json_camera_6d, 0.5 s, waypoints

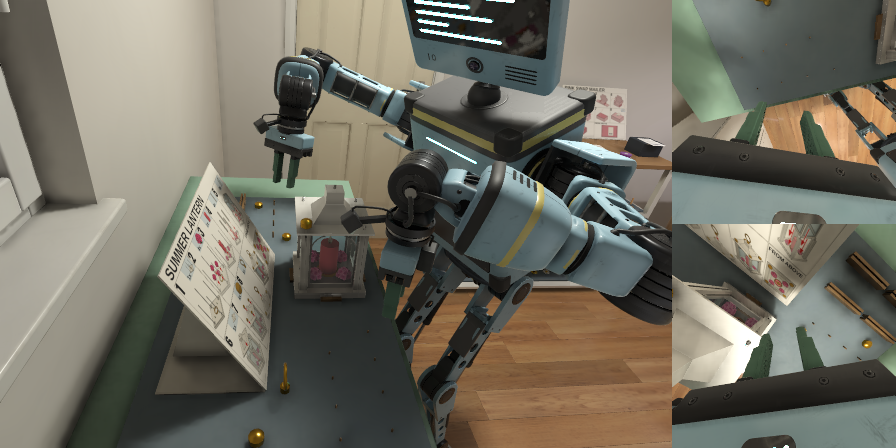R -128 -107 986, -18 91 38, -82 -35 45, 33. L 93 120 640, -8 86 51, 35 -45 82, 47. Base. Camera 1514, 8 -86 -51
{"right": {"position": [-0.128, -0.107, 0.986], "rotation": [-0.537, 0.234, -0.811, -0.825, -0.349, 0.446], "gripper": 0.033}, "left": {"position": [0.093, 0.120, 0.640], "rotation": [-0.932, -0.249, 0.265, 0.353, -0.454, 0.818], "gripper": 0.047}, "base": [0.000, 0.000, 0.000]}

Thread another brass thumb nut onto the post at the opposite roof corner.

{"right": {"position": [-0.208, -0.155, 1.161], "rotation": [-0.736, 0.245, -0.631, -0.667, -0.427, 0.611], "gripper": 0.033}, "left": {"position": [0.092, 0.120, 0.640], "rotation": [-0.932, -0.249, 0.265, 0.353, -0.453, 0.818], "gripper": 0.047}, "base": [0.000, 0.000, 0.000]}
